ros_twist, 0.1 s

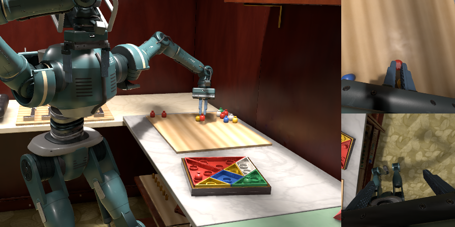R 355 -217 399, 0 0 -100, 0 -100 0, 110. L 90 676 70, 24 -35 -91, -85 -53 -2, 11. Base. Camera 1242 -884 600, -63 73 -27, 75 66 3

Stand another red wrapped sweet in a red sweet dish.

right_twist: {linear: {x: 0.000, y: 0.000, z: 0.000}, angular: {x: 0.00, y: 0.00, z: 0.00}}
right_gripper: {position: 0.110}
left_twist: {linear: {x: 0.034, y: -0.040, z: 0.076}, angular: {x: 0.01, y: 0.01, z: -0.08}}
left_gripper: {position: 0.000}
cmd_vel: {linear: {x: 0.000, y: 0.000}, angular: {z: 0.00}}
